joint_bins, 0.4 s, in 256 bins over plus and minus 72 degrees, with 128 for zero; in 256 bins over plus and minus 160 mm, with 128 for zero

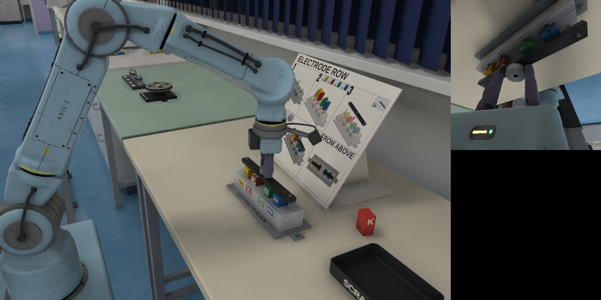R joints 12 22 -3 96 -19 73 165, 534 -118 98, 0 1 -100, -35 -94 -1, 39. Torso joints 384. Base. Camera 153 -728 484, 38 82 -43, 91 -42 -1

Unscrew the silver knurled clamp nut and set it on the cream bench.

128 128 128 128 128 128 128 1 128 128 128 128
